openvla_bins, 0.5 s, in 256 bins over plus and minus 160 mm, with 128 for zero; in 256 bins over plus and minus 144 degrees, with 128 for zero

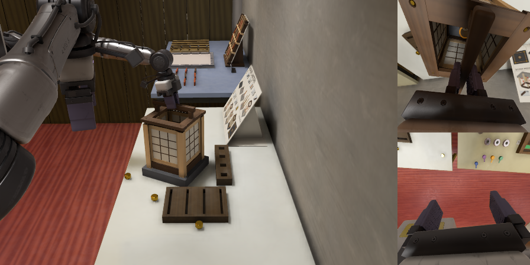R -204 -38 667, 1 89 45, 24 43 -87, 94. L -99 -109 1447, 21 91 35, 47 -41 79, 16. Base. Camera 854, -2 -89 -45

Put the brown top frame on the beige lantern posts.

128 128 128 128 128 128 255 128 135 131 128 128 128 19 128 128 128
